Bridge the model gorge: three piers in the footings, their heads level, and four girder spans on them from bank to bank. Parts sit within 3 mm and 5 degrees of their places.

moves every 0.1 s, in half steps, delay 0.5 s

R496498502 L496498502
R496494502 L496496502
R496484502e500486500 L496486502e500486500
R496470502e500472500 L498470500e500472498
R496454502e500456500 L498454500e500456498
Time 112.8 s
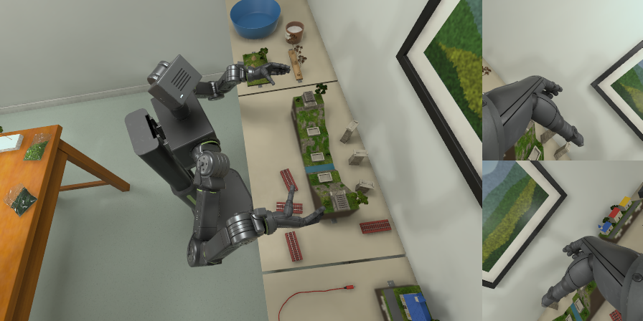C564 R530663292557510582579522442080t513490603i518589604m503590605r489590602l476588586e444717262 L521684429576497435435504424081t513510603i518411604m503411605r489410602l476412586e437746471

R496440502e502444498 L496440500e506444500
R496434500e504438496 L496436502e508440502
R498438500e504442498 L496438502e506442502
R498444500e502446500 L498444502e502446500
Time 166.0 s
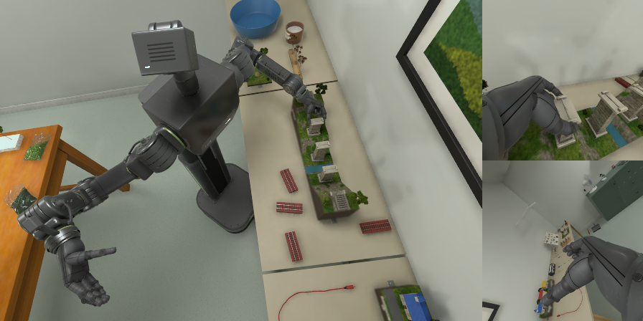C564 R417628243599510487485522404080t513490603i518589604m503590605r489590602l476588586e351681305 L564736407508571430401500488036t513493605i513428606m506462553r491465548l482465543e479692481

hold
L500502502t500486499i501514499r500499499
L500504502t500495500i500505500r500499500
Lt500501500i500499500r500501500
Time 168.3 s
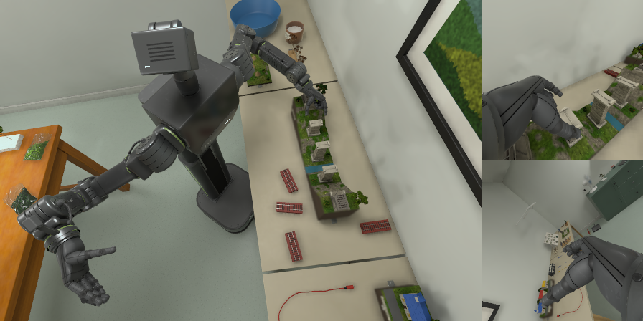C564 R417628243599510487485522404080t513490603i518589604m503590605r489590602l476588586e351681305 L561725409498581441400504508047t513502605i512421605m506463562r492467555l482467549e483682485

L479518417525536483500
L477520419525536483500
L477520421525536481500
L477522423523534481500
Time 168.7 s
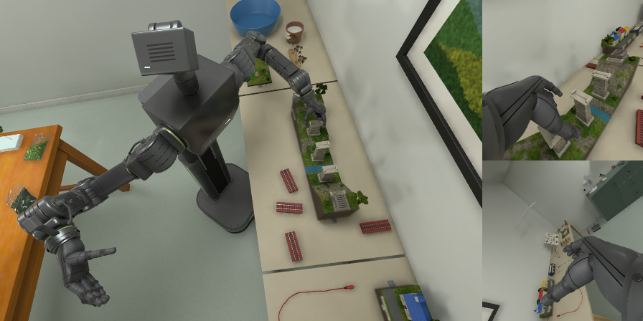C564 R417628243599510487485522404080t513490603i518589604m503590605r489590602l476588586e351681305 L557724393492590458406507533047t513502605i512421605m506463562r492466556l482467550e496687481

L475524421521534479500
L471524421521536479500e531574419
L467524421521536477500e525570415
L465524423521536477500
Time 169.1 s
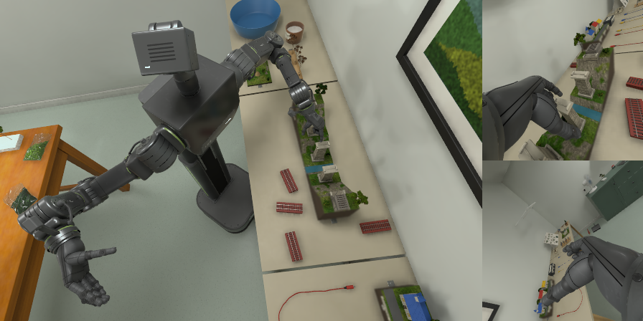C564 R417628243599510487485522404080t513490603i518589604m503590605r489590602l476588586e351681305 L554727381493596472414508551047t513502605i512421605m506463562r492466556l482467550e515685475

L463526423519534475500
L461528425519534473500
L460530427517534473500
L460530429517532471500
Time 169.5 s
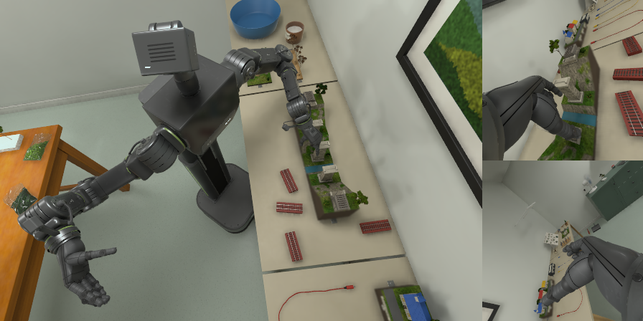C564 R417628243599510487485522404080t513490603i518589604m503590605r489590602l476588586e351681305 L550732366501599489429509570047t513502605i512421605m506463562r492466556l482467550e523696463

L458532431517532471500
L454534432515532469500
L452536432513532470500e478538431
L450538432513532470500e476536433
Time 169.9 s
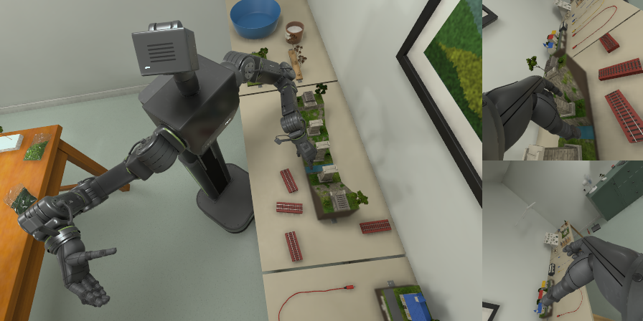C564 R417628243599510487485522404080t513490603i518589604m503590605r489590602l476588586e351681305 L545736355513599498444508583047t513502605i512421605m506463562r492466556l482467550e525707448

L448540432511532470500
L448542430511532468500
L446546430509532468500
L448554430507532468500
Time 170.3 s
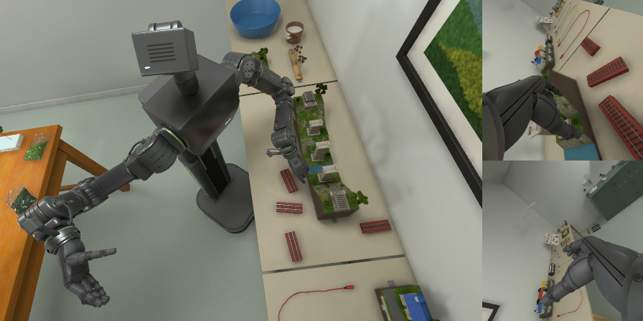C564 R417628243599510487485522404080t513490603i518589604m503590605r489590602l476588586e351681305 L538742341532595505465507594047t513502605i512421605m506463562r492466556l482467550e524714435

L454562434507530468500
L470566447505528472500
L491564466503522478500
L508552486501516484500
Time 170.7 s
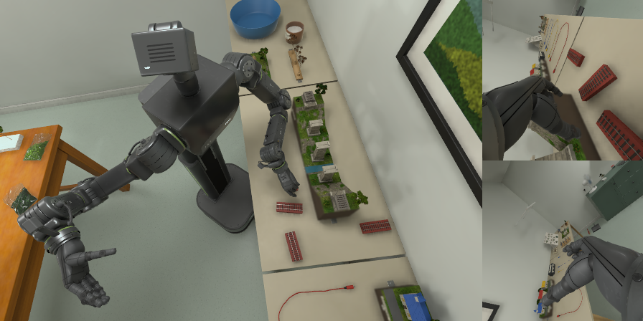C564 R417628243599510487485523404080t513490603i518589604m503590605r489590602l476588586e351681305 L530749329550587504484504599047t513502605i512421605m506463562r492466556l482467550e520720423

hold
L506512502
hold
hold
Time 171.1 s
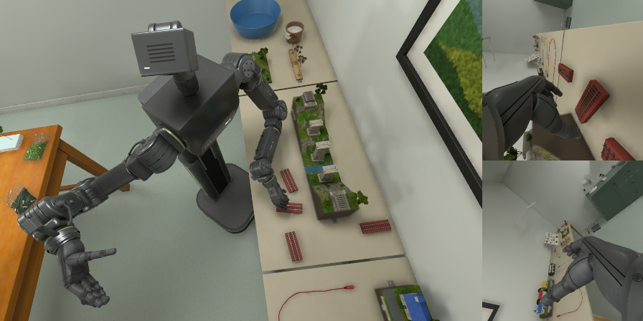C564 R417628243599510487485523404080t513490603i518589604m503590605r489590602l476588586e351681305 L522759317566575498502501600047t513502605i512421605m506463562r492466556l482467550e515723413

hold
hold
hold
L500500504
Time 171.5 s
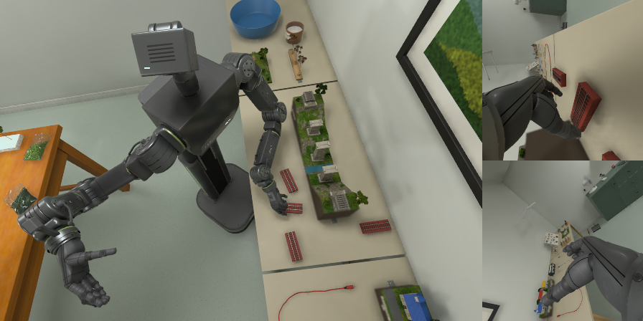C564 R417628243599510487485522404080t513490603i518589604m503590605r489590602l476588586e351681305 L523765315571570494509499600047t513502605i512421605m506463562r492466556l482467550e515724412

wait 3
L506510502t500498500i500502500
L512522502t500495500i500504500
L518534501i500504500
L518538501t500496500i500504500
L518534501t500496500i500504500e504498496
L514526502t500496500i500504500
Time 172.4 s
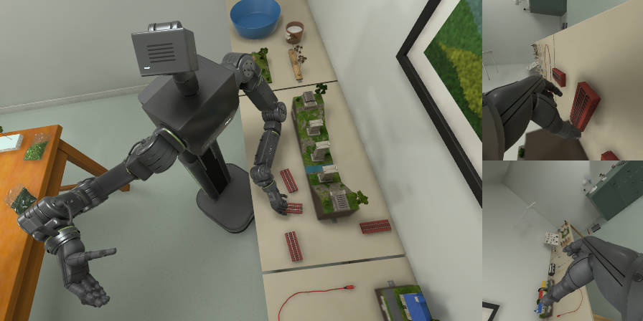C564 R417628243599510487485522404080t513490603i518589604m503590605r489590602l476588586e351681305 L523765315571571494509500600047t513502605i512421605m506463562r492466556l482467550e515723413

Li500504500
L504506502t500497500i500504500
Lt500497500i500504500
Lt500497500i500504500
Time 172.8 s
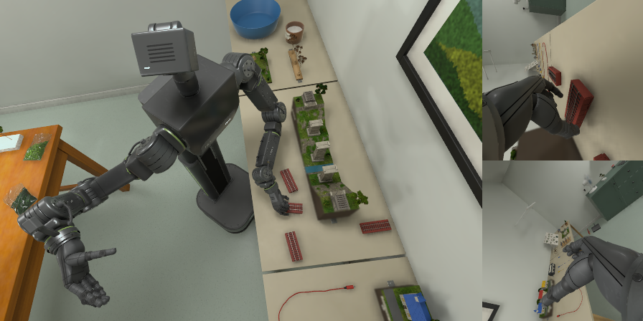C564 R417628243599510487485522404080t513490603i518589604m503590605r489590602l476588586e351681305 L526770315571571494509500600040t513497605i512425606m506463562r492466556l482467550e514724412

Lt500496500i500505500
Lt500496500i500505500
Lt500496500i500506500
Lt500498500i500503500
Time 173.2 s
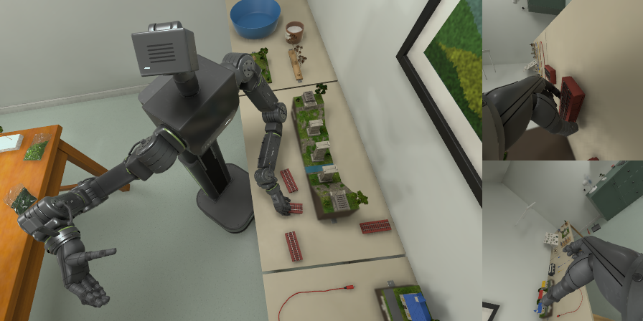C564 R417628243599510487485523404080t513490603i518589604m503590605r489590602l476588586e351681305 L527773315571571494509499600033t513493605i512430606m506463562r492466556l482467550e515723412

Lt500491499i501509498m500500498r500500498l500500499
Lt501483497i502516496m500500497l500500498
L500488502498502500500t501481497i502517496r500500497l501500498
L500470504498506500500t501480496i502518496m500500497l501499498
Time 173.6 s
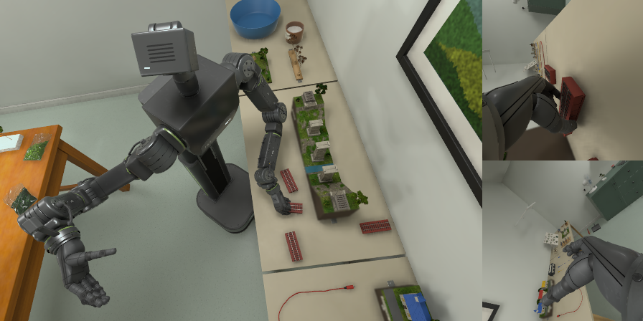C564 R417628243599510487485522404080t513490603i518589604m503590605r489590602l476588586e351681305 L527773315571571494509500600028t513489605i512435606m506463562r492466556l482467550e515723412

L500442504500514500500r500500498l501499498
L502414504500522500500m500500497r500500498l500500498
L504390508502530500500i503519495r500500498l500500498
L506374510502538500500e585440527
L508368514502544500500m500500498r500500498l500500498e595424529
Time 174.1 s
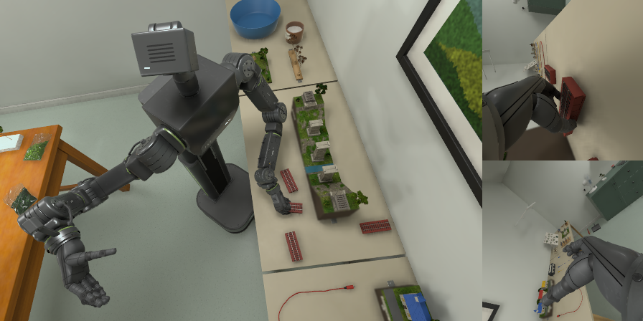C564 R417628243599510487485523404080t513490603i518589604m503590605r489590602l476588586e351681305 L527773315570571493510500600025t513488605i512438605m506463560r492466554l482467548e515723412

L515368518500546500500e597408533
L525374527500548502500e593396543
L537382537500548502500m500499498r500499498l500499499
L548394546502548500500
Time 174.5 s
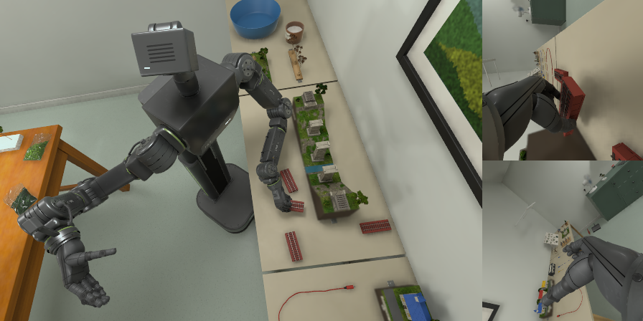C564 R417628243599510487485522404080t513490603i518589604m503590605r489590602l476588586e351681305 L528761315569571486520500598024t513487604i512437605m506463557r492466551l482467546e522719415

L558406558502548500500
L566422568500548500500
L573436578500548502500r499499499l500499500
L577450585498544502500e503386586
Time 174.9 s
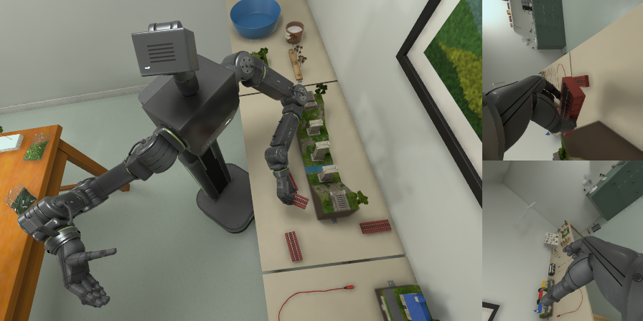C564 R417628243599510487485523404080t513490603i518589604m503590605r489590602l476588586e351681305 L529741316564571471542499591024t513487604i513437605m506463555r492467549l482467544e538705421

L583462589498542502500e485426583
L583472595496542500500
L583484601496546500500
L584494607496546500500
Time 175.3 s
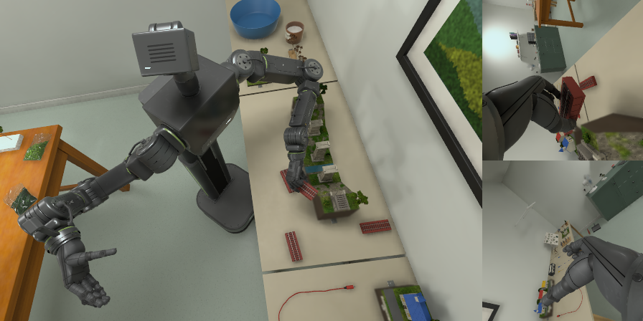C564 R417628243599510487485522404080t513490603i518589604m503590605r489590602l476588586e351681305 L538723325552571453569497572025t513487604i513437605m506462553r492466548l482466543e549683433

L584508609496546502500
L575528604496542502500
L559554582496538502500
L540570557498530500500
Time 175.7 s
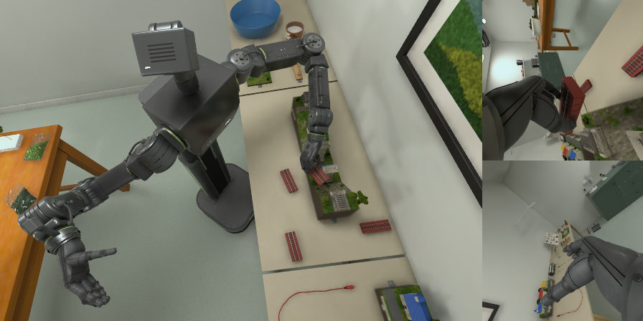C564 R417628243599510487485522404080t513490603i518589604m503590605r489590602l476588586e351681305 L549717337540572443584498555025t513487604i513437605m506462553r491465547l482465543e548668447

L521570529500522500500
L508554514500514500500
L502532504t502481497r500499500
hold
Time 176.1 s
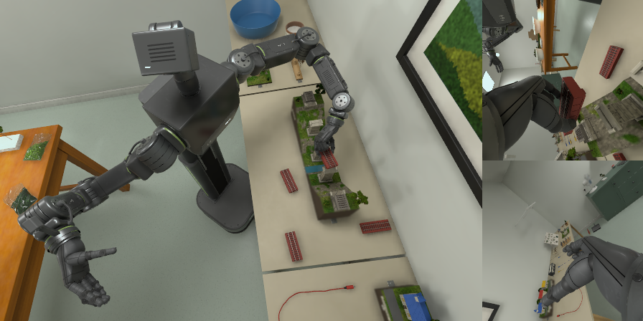C564 R417628243599510487485522404080t513490603i518589604m503590605r489590602l476588586e351681305 L564717356520571432596499528025t513487604i513437605m506462553r491465547l482465543e545668454

hold
hold
L498504500502498498500e502492500
L496508498502496498500
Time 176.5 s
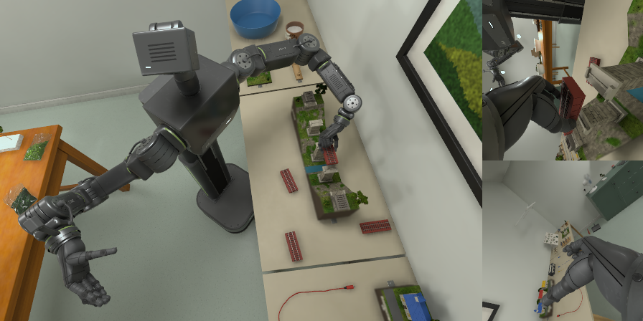C564 R418628243599510487485522404080t513490603i518589604m503590605r489590602l476588586e351681305 L569728363509570429599500513025t513487604i513437605m506462553r491465547l482465543e545673450

L496514498
L496518500
L498520502
L498518502
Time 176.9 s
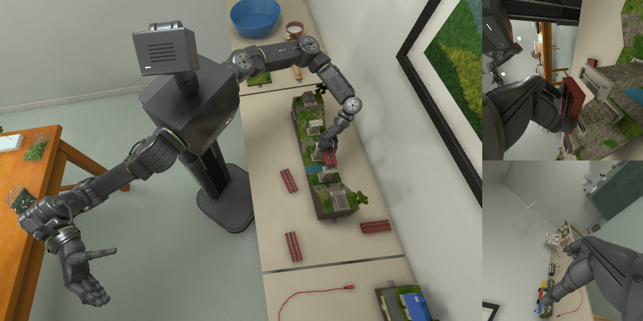C564 R417628243599510487485522404080t513490603i518589604m503590605r489590602l476588586e351681305 L569730363509570429599500512025t513487605i513438605m506462553r491464547l482465543e546674450

L500514502
L498510502
L498506502
hold
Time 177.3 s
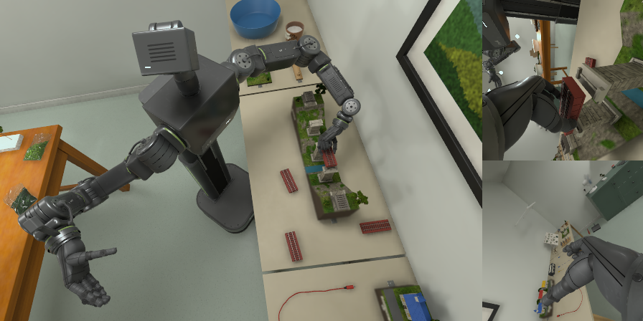C564 R417628243599510487485522404080t513490603i518589604m503590605r489590602l476588586e351681305 L569732363510570430599499514025t513487605i513438605m506462553r491464547l482465543e546674449

hold
hold
hold
hold
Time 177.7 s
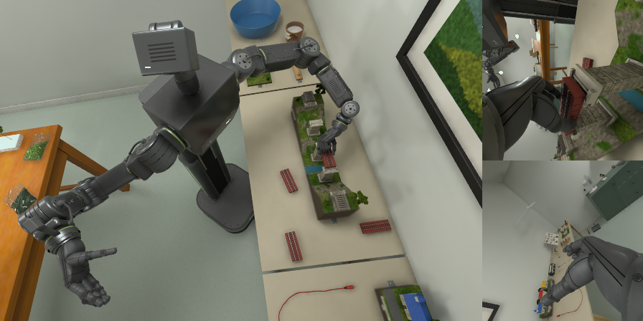C564 R417628243599510487485522404080t513490603i518589604m503590605r489590602l476588586e351681305 L569735363510570430599499514025t513487605i513438605m506462553r491464547l482465543e546675449

L498498500
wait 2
L498500500t501490499i501509499
Lt500499500i500500501
Lt500501500i500499500
L498500502t500502500i500499500
Lt500502500i500499499
Lt500502500i500498500
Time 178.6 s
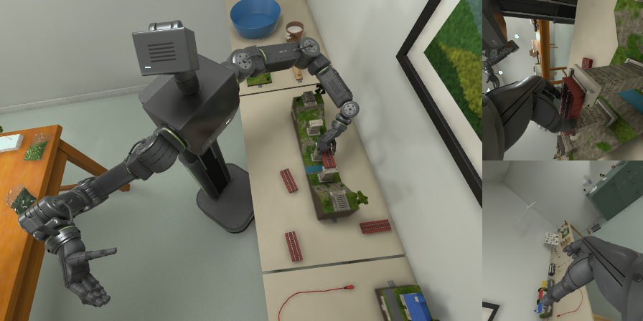C564 R417628243599510487485522404080t513490603i518589604m503590605r489590602l476588586e351681305 L568736363510570430599499514025t513488605i513438605m506462553r491464547l482465543e546675449

Lt500506500i500492500m500501503r500500501l500501502
Lt500504500m500500505r500502505
Lm500500505r500501504l501502504
L498494504502496500500t499500500m500500505l500500503
